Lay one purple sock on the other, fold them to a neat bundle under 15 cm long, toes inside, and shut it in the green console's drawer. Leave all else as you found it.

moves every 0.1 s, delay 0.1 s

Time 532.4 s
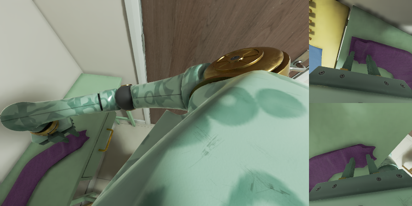C558 R410623279498600499581502559033e478580303 L377624212500600501499499600036e395536148

R515491523491510508500 L503479535499513500500
R520499530488514511500 L503483545500516500503
R524503535486516512500 L505486550500518500500
R525505537485516513495 L505487551500519500503
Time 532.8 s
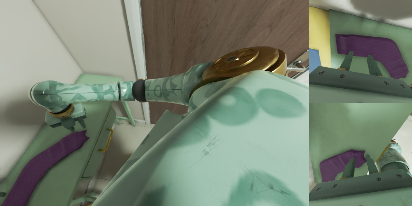C558 R418620290484598486588521542033e490586315 L378615228500600500520500598043e392532159

R526505538485516514500 L505487552500519500500
R525504538485517514500e561521508 L505487552501518500500
R525504539485517513500e559518501 L505487552501519500500
R524504537486516512500 L504488548501518500500
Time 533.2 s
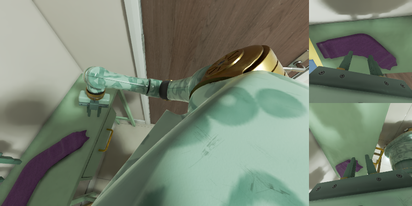C558 R429622307458586471588546511028e517596323 L381610251500600500547500588046e389530180

R515503523492510508500 L503493529500510500500
R505501507498503503497 L501497509500503501503
R499500499500500500497
L499500498501500500500
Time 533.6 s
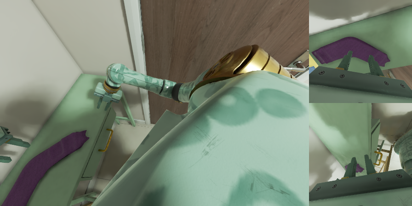C558 R434623315447579468583555496025e532599323 L381607262500600499558501581049e390530193

hold
hold
hold
hold
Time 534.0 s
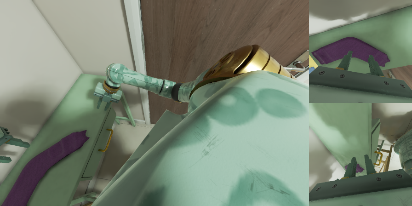C558 R434623315447579468584555496025e531599323 L381608262500600500558500581049e390531192

hold
hold
R500500498
hold
hold
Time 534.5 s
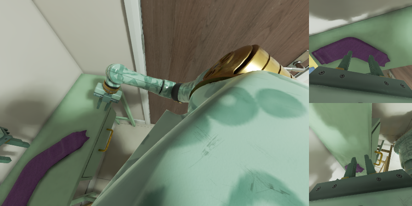C558 R433623315447579468584554496025e531599323 L381608262500600500558500581049e390531192

hold
B496501499
B484502494
B469504489
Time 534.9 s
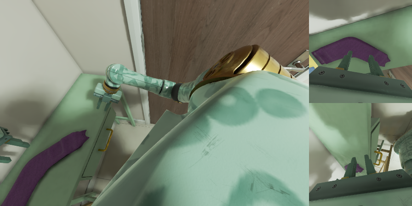C558 R434623315447579468584554496025e531599323 L382608262500600500558500581049e390530192

B457507485
B451508482
B452508482
B459506485
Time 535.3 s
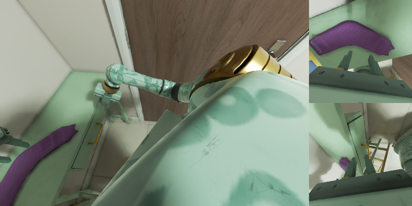C558 R433623315447579468584555496025e528599325 L381607262500600500558500581049e388531194

B471504490
B487502496
hold
hold
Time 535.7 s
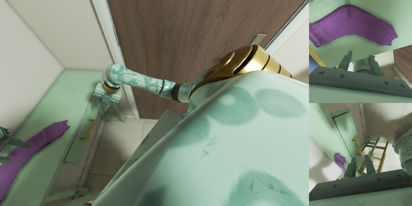C558 R433623315447579468584555496025e531600323 L381607262500600500558500581049e389531193

hold
hold
hold
hold
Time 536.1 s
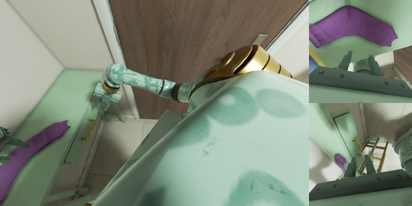C558 R433623315447579468584555496025e531599323 L381607262500600500558500581049e390531192

R490514496 L488510505500499500500
R480527491 L476519510500498500500
R476532489 L471523512500498500500
R477532489 L471524512500497500500
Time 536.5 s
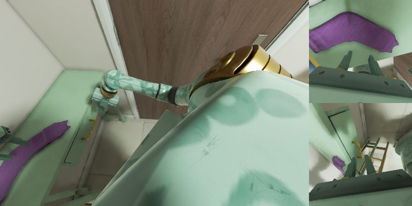C558 R428631313447579468584554496025e528601320 L374613265500600500557500582049e391534196

R479530489 L473523511501497501500
R481527490 L477522510501498501500
R483524491 L483522507
R485521492 L489521504500499501500
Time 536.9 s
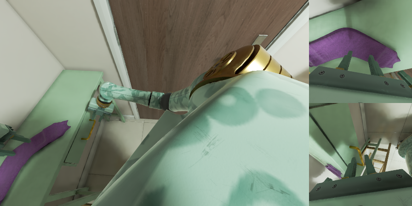C558 R419644308448579468584554496025e519604313 L364623269501600500554500584049e394544206

R488517492 L494518503
R490515493 L498516501
R491513494 L500513500
R492511495 L500511500
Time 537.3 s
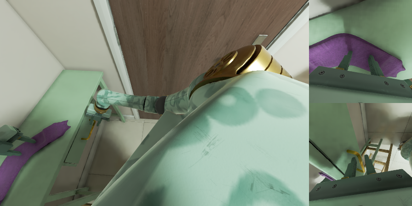C558 R413652305447579468584554496025e513604308 L362632270500600500553500585049e397551212

R496507497 L500506500500500500497
R499502499 L501505499500500500500
hold
hold
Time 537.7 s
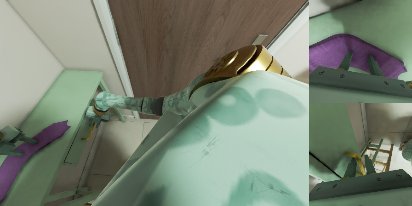C558 R411654304447579468584555496025e511604307 L361633270500600500553500585046e398553213

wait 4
R499500501
hold
hold
hold
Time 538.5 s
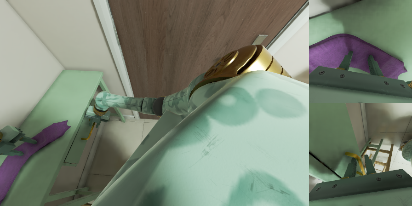C558 R411654304447579468584555496025e511603307 L361633270500600500553501585046e398552213

R499500500500500500489 L501504501500500500490
R499500500500500500475 L502503502500500500490
L502503502500500499490
L502503501500500499490
L502503501501500500490
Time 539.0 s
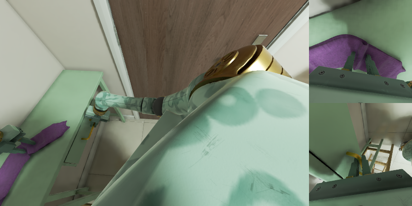C558 R411654304447579468584555496010e510603307 L361632271500600499553501585032e398553213

L502503502500500500490
L502503502500500500490
L503503502500500500491
L503503501500500499494
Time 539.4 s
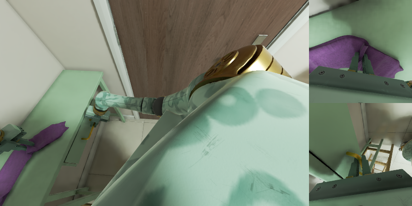C558 R411654304447579468584555496010e510603307 L362632272499600500553500585013e398553214

L502503501
L502503501
hold
hold
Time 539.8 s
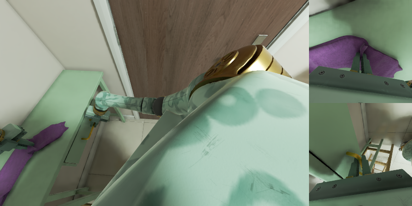C558 R411654304447579468584555496010e510603307 L362632272500600500553500585007e399553214

R507501500 L501488499501501502500
R514501499 L501472498503501504500e485474478
R521501499 L500460497504500505500
R525501499 L501455497504499506500
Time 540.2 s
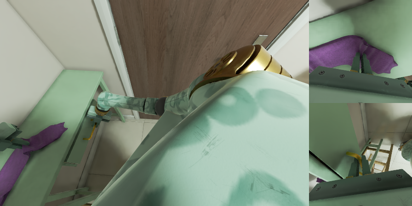C558 R415654304447579468583555496010e514604307 L362625272496600503554500584007e396547209

R529501499 L501452498504500507500
R532501499 L502448499505500508500
R533501499 L504447500505501508500
R533501500 L507447501505502508500e499466484
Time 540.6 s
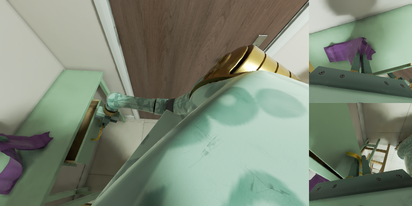C558 R426654303447579469583555496010e525607308 L362603271484598510553500585007e391533198

R534501500 L513449504504503506500
R534501500e531502499 L520454506503505504500
R534501500 L528459508502508503500
R534501501 L536465510501510501500
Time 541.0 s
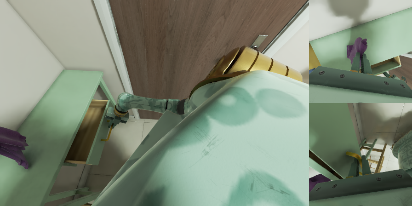C558 R439654302446578469583555496010e539608308 L369582273476596517559500581007e392519192

R534501501 L542473513500511500500
R533501501 L546481515499513500500
R529501502 L549489515499514500500
R526501502 L552495516500515500500
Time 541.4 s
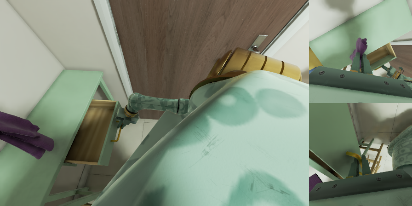C558 R452654302446578469583555496010e552607308 L387571279479595522572500569007e394512194

R523501502 L553499516500515500500
R519501503 L552500516500514500500
R512501503 L550501516500514500500
L547502515500514499500
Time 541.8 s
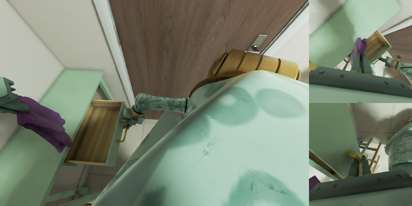C558 R460654301446578468583555496010e560605308 L410571286484595526586501551007e397509201

L544505513500512499500
L539506512500511500500
L534508511500510500500
L530510509500508500500
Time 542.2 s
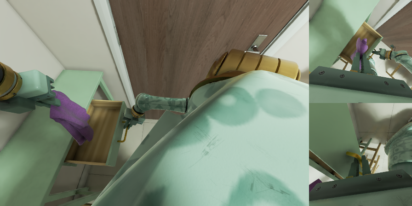C558 R460654301447578468583555496010e561605308 L429573291489595528594500535007e401509211

L526511508500507500500
L523511507500507500500
L520512506500506500500
L517512505500504499500
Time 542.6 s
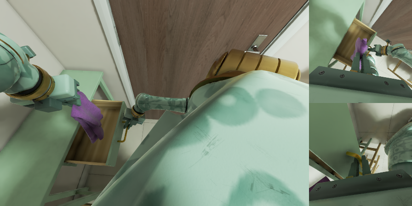C558 R460654301447578468583555496010e561605308 L440578295492595529597501524007e404511218

L510507503
L503502501500501500500
hold
hold
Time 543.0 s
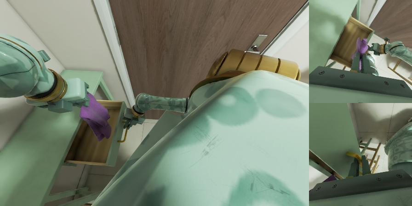C558 R460654301447578468583555496010e561605308 L443581296494595529598500521007e405513221

hold
hold
hold
L501518501
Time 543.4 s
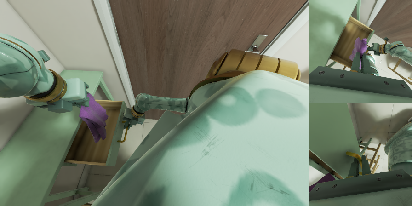C558 R460654301447578468583555496010e561605308 L443580296494595529598500521007e405513221

L500536501
L500543501
L499542500
L498539499
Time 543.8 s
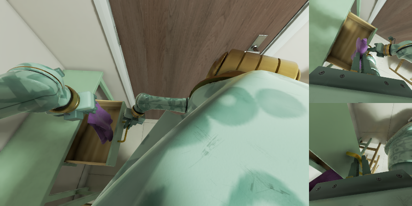C558 R460654301447578468583555496010e561605308 L443596296494595529598500521007e404521223

L495536499
L490531498
L486526497
L483523496
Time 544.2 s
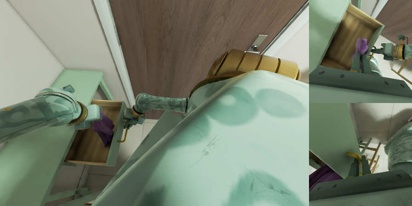C558 R460654301447578468583555496010e561605308 L440611295494595529598500521007e403532224

L481522496
R503501504 L480519496
L479519495
L479519495500501501500
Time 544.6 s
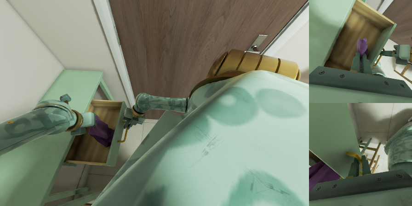C558 R460654301447578468583555496010e561605308 L431621293494595529598500521007e400540219

L480519495499502501500
L479519494499503501500
L481518493498504501500
L484517493498506501500
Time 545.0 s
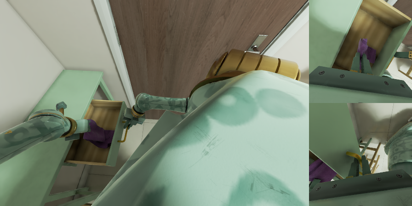C558 R460654301447578468583555496010e561605308 L421629290494596528598501517007e398546214

L490516493497509502500
L499512492495513503500
L509510492494517504500
L516510493494519505500e505499511
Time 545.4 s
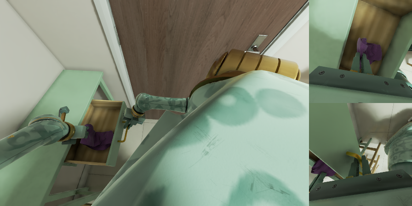C558 R460654301447578468583555496010e561605308 L419636287495597523600505500007e398549213

L520511493494519506500
L520513493494518506500
L520517494495517506500
L519519495495516506500
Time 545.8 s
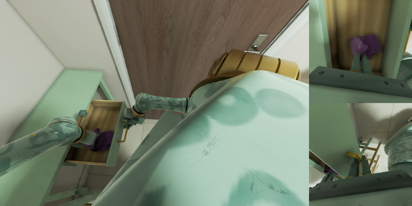C558 R460654301447578468583555496010e561605308 L427642283492598517595513471007e400550218

L518520495496516505500
L516519495497515505500
L514518494497513505500
L513517495497512505500
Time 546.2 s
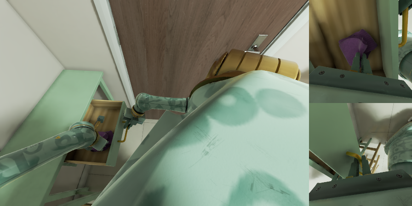C558 R460654301447578468583555496010e561605308 L435650281487598514584518449007e405555223

L511516496498511505500
L507509497499507503500
L502502499
hold
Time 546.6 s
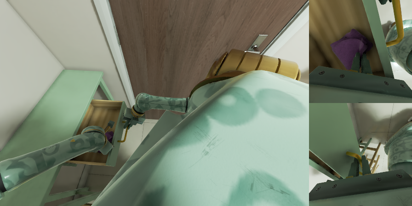C558 R460654301447578468583555496010e561605308 L438656279484598513576521438007e409559226

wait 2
L500500500500500500519
L500499500
L501498500
L501497501
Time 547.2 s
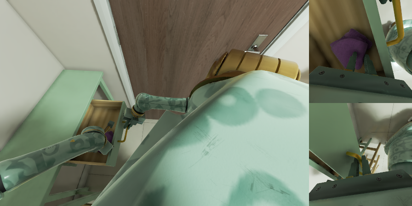C558 R460654301447578468583555496010e561605308 L438656279484598513576521438026e409559226

L500496501
L500488500
L501479500
L501472501
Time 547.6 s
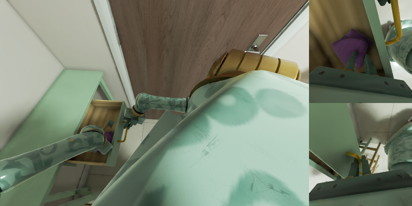C558 R460654301447578468583555496010e561605308 L438653279484598513576521438026e408557226

L501468501
L501463500
L500460500
L501458501
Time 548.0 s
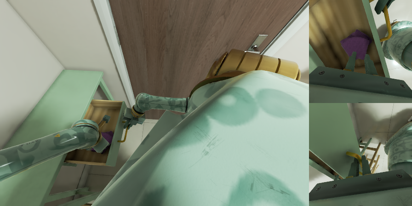C558 R460654301447578468583555496010e561605308 L438639279484598513576521438026e405547226

L501461501e497467498
L500475500
R503501504 L501492500
hold
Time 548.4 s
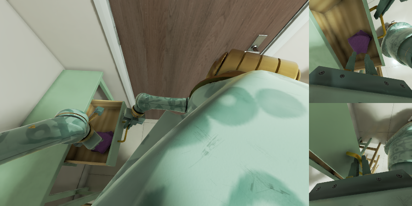C558 R460654301447578468583555496010e561605308 L438623279484598513576521438026e403535225

hold
hold
hold
L501500501
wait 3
